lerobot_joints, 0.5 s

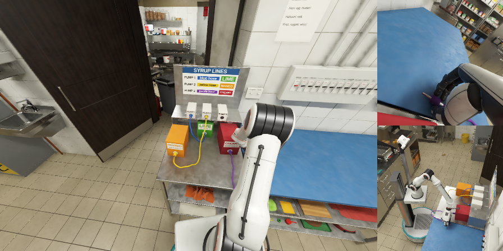R joints 27 33 111 -71 54 120, 489 -370 20, 8 -4 -100, -43 -90 0, 23, tips 22 45 176, 34 90 178, 9 88 176, -14 57 94, -30 56 84. Torso joints 578. Base. Camera 26 144 795, 76 -10 -64, -14 -99 0
{"j1.pos": 27.2, "j2.pos": 32.8, "j3.pos": 110.7, "j4.pos": -71.0, "j5.pos": 53.8, "j6.pos": 120.1, "grip.pos": 17, "thumb_x.pos": 21.5, "thumb_y.pos": 44.6, "thumb_z.pos": 176.1, "index_x.pos": 33.6, "index_y.pos": 90.1, "index_z.pos": 177.9, "middle_x.pos": 8.8, "middle_y.pos": 87.6, "middle_z.pos": 176.4, "ring_x.pos": -13.9, "ring_y.pos": 57.0, "ring_z.pos": 93.8, "little_x.pos": -30.4, "little_y.pos": 55.7, "little_z.pos": 84.3, "t1.pos": 578.4, "forward.pos": 0.0, "left.pos": 0.0, "turn_left.pos": 0.0}

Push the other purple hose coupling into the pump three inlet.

{"j1.pos": 27.3, "j2.pos": 33.2, "j3.pos": 110.7, "j4.pos": -71.1, "j5.pos": 53.5, "j6.pos": 120.6, "grip.pos": 10, "thumb_x.pos": 21.4, "thumb_y.pos": 47.3, "thumb_z.pos": 177.1, "index_x.pos": 33.7, "index_y.pos": 84.5, "index_z.pos": 178.1, "middle_x.pos": 8.8, "middle_y.pos": 82.3, "middle_z.pos": 178.3, "ring_x.pos": -13.9, "ring_y.pos": 57.3, "ring_z.pos": 94.3, "little_x.pos": -30.4, "little_y.pos": 55.8, "little_z.pos": 84.3, "t1.pos": 578.1, "forward.pos": 0.0, "left.pos": 0.2, "turn_left.pos": 0.0}
